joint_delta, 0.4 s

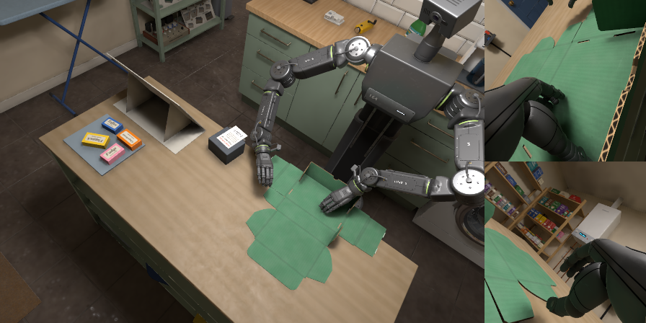R joints 35 50 -65 78 16 24 41, 579 -197 908, 52 50 -69, 51 48 72, 39, tips 13 14 104, 17 65 105, 3 65 105, -10 65 102, -24 68 92. L joints 80 30 -125 110 19 -46 89, 438 46 853, -1 0 -100, -86 52 1, 81, tips 12 10 103, 17 -89 104, 3 -89 103, -10 -89 102, -23 -85 87. Torso joints 806. Base. Camera 1210 35 1918, -51 -30 -81, -63 77 12

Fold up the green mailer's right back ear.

R501482494465497526503499t500500500i501500500m500500500r500500500l500500500 L488500501490487504503500t500500500m500499503r500500500l499498499 T499 B500500500
